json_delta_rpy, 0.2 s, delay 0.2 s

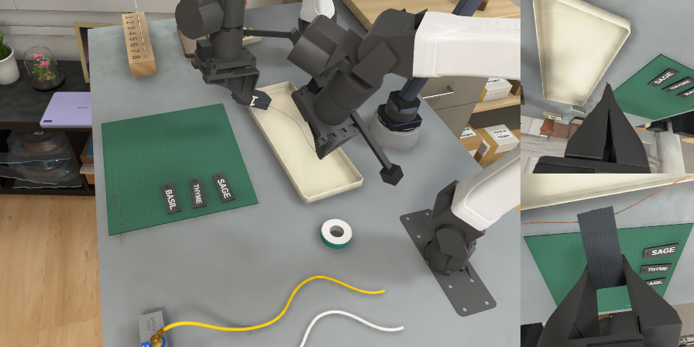R 311 -69 115, 12 12 -99, -18 98 10, 31. L 228 121 116, 13 -44 -89, 96 28 1, 0. Camera 476 586 640, -20 -64 -74, -96 28 1

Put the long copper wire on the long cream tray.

{"right": {"position": {"x": -15.3, "y": -5.8, "z": -14.6}, "rotation": {"roll": -2.0, "pitch": 6.8, "yaw": -0.7}, "grip": 0.38}, "left": {"position": {"x": -14.4, "y": -6.1, "z": -14.3}, "rotation": {"roll": -1.0, "pitch": -0.2, "yaw": -1.8}}}
